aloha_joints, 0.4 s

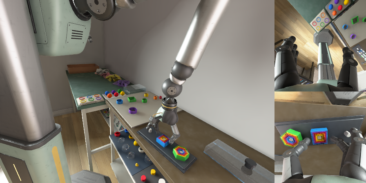R joints 27 106 -106 124 -11 -19 36, 100 -493 49, 2 0 -100, 60 80 1, 57, tips 0 -38 145, 23 84 142, 0 37 147, -23 85 142. L joints 140 31 -112 127 -68 37 -85, 394 114 441, 0 0 -100, 0 -100 0, 126, tips 0 76 145, 23 -74 147, 0 -74 147, -23 -74 147. Torso joints 853. Camera -372 -467 435, 91 21 -36, 24 -97 4
[2.440, 0.536, -1.949, 2.212, -1.195, 0.645, -1.484, 1.00, 0.000, 0.076, 0.145, 0.023, -0.074, 0.147, 0.000, -0.074, 0.147, -0.023, -0.074, 0.147, 0.473, 1.854, -1.849, 2.172, -0.195, -0.337, 0.634, 0.46, 0.000, -0.038, 0.145, 0.023, 0.084, 0.142, 0.000, 0.037, 0.147, -0.023, 0.085, 0.142, 0.853]

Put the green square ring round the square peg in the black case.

[2.439, 0.534, -1.950, 2.209, -1.195, 0.645, -1.485, 1.00, 0.000, 0.076, 0.145, 0.023, -0.074, 0.147, 0.000, -0.074, 0.147, -0.023, -0.074, 0.147, 0.550, 1.837, -1.612, 2.178, -0.515, -0.305, 0.859, 0.53, 0.000, -0.044, 0.145, 0.023, 0.101, 0.130, 0.000, 0.041, 0.147, -0.023, 0.102, 0.129, 0.853]
